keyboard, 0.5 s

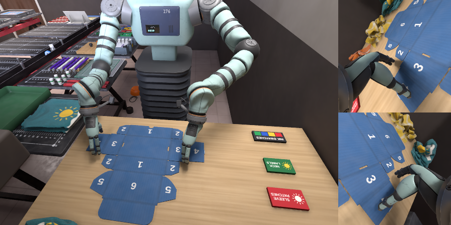R -284 524 457, -6 99 14, 11 14 -98, 81, tips 13 -10 103, 18 89 104, 3 90 105. L 58 522 410, 8 99 11, 37 -13 92, 81, tips 13 10 103, 18 -89 104, 3 -90 105. Base. Camera 562, -2 64 76, 100 3 0

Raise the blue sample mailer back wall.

R> d3 f15 w1 L> f15 w1 e1
